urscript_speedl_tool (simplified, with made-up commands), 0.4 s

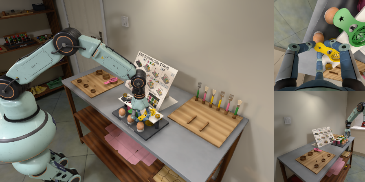R 3 673 737, 2 100 1, 74 -2 67, 28, tips 0 -20 145, 20 12 146, -20 12 146. Base. Camera 1596, -1 55 83, 100 2 0

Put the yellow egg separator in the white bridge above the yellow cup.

speedl(in_tool([0.001, 0.001, 0.000, 0.00, 0.00, 0.00]), a=5)
rq_move(190)
set_thumb([0.000, -0.022, 0.005])
set_index([0.057, 0.017, 0.021])
set_middle([-0.059, 0.016, 0.023])
set_base([0.000, 0.000, 0.000])
